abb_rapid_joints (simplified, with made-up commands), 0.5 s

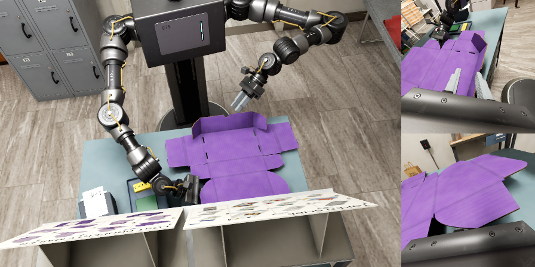R joints 75 16 -89 45 -26 36 -122, 746 -36 18, 26 87 -42, 96 -29 0, 0. L joints 78 60 -80 139 -37 -14 -117, 448 133 126, 37 -75 -54, -89 -13 -44, 34. Torso joints 679. Base. Camera 1301 -112 1279, -55 6 -83, 23 97 -8
T_ROB_R: MoveAbsJ [75.0,16.0,-89.0,44.6,-26.1,35.9,-121.5], v10, fine, tool0;
T_ROB_R: g_MoveTo 0.0;
T_ROB_L: MoveAbsJ [78.4,60.3,-80.2,138.9,-37.0,-14.5,-116.8], v10, fine, tool0;
T_ROB_L: g_MoveTo 33.5;
Set_torso [679.0];
Set_base [0.0,0.0,0.0];

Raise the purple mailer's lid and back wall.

T_ROB_R: MoveAbsJ [74.9,16.1,-89.0,44.8,-26.0,35.9,-121.6], v10, fine, tool0;
T_ROB_L: MoveAbsJ [91.6,29.2,-89.2,140.0,-52.9,-47.1,-64.5], v300, fine, tool0;
T_ROB_L: g_MoveTo 30.5;
Set_torso [680.1];
